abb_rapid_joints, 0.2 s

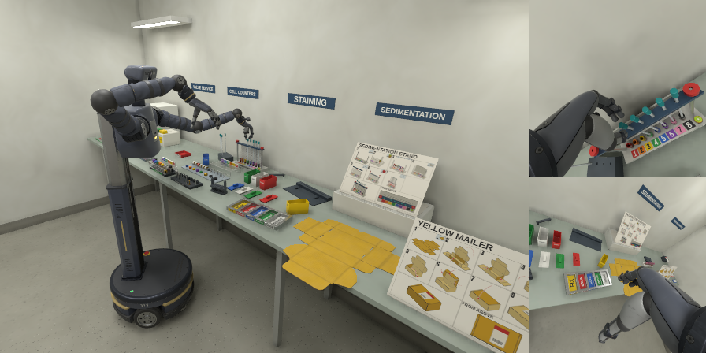R joints 9 120 21 118 109 -69 37, 425 -331 496, 0 0 -100, 100 0 0, 96, tips 15 -12 123, 21 106 124, 4 106 125, -13 107 122, -28 104 102. L joints 62 36 -27 58 21 -82 35, 699 485 242, -3 2 -100, -78 -63 1, 22, tips 15 -28 124, 24 -65 126, 6 -65 125, -10 -40 66, -21 -39 59. Torso joints 777. Base. Camera 512 -1730 777, 14 92 -36, 99 -14 2
T_ROB_R: MoveAbsJ [8.9,119.8,20.6,118.2,109.1,-68.9,36.9], vmax, fine, tool0;
T_ROB_R: g_MoveTo 96.0;
T_ROB_R: Set_thumb [14.9,-12.1,123.1];
T_ROB_R: Set_index [21.1,105.7,124.2];
T_ROB_R: Set_middle [4.0,106.3,125.3];
T_ROB_R: Set_ring [-12.5,106.7,121.6];
T_ROB_R: Set_little [-28.1,104.4,102.2];
T_ROB_L: MoveAbsJ [61.7,36.2,-27.2,57.7,20.8,-82.0,35.5], vmax, fine, tool0;
T_ROB_L: g_MoveTo 22.3;
T_ROB_L: Set_thumb [14.6,-27.9,124.1];
T_ROB_L: Set_index [23.9,-64.9,125.5];
T_ROB_L: Set_middle [6.4,-65.5,125.3];
T_ROB_L: Set_ring [-9.8,-40.0,65.7];
T_ROB_L: Set_little [-21.3,-39.4,58.9];
Set_torso [777.0];
Set_base [0.0,0.0,0.0];

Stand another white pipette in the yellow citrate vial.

T_ROB_R: Set_thumb [14.9,-12.0,123.1];
T_ROB_L: MoveAbsJ [62.8,36.6,-26.9,58.4,21.1,-83.7,34.8], vmax, fine, tool0;
T_ROB_L: g_MoveTo 23.0;
T_ROB_L: Set_thumb [14.0,-27.0,124.3];
T_ROB_L: Set_index [23.9,-65.0,125.5];
T_ROB_L: Set_middle [6.5,-65.5,125.3];
T_ROB_L: Set_ring [-9.9,-40.3,65.0];
T_ROB_L: Set_little [-21.4,-38.6,59.9];
